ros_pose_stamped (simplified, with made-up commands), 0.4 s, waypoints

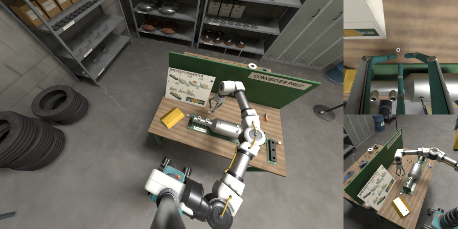R 718 -99 94, -2 0 -100, -40 -91 1, 27, tips 0 -20 199, 17 10 199, -17 10 200. Base. Camera 100 21 990, 41 19 -89, 41 -91 0
pose: {position: {x: 0.7182, y: -0.0989, z: 0.0942}, orientation: {x: 0.978, y: -0.207, z: -0.008, w: 0.004}}
gripper: {position: 0.0268}
thumb: {thumb_x: 0.0000, thumb_y: -0.0199, thumb_z: 0.1991}
index: {index_x: 0.0173, index_y: 0.0097, index_z: 0.1994}
middle: {middle_x: -0.0173, middle_y: 0.0096, middle_z: 0.1997}
base: {forward: 0.0000, left: 0.0000, turn_left: 0.000}

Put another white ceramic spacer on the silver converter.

pose: {position: {x: 0.7251, y: -0.0879, z: 0.0131}, orientation: {x: 0.979, y: -0.206, z: -0.003, w: 0.000}}
index: {index_x: 0.0174, index_y: 0.0097, index_z: 0.1994}
middle: {middle_x: -0.0179, middle_y: 0.0094, middle_z: 0.1997}
base: {forward: 0.0001, left: 0.0001, turn_left: 0.000}
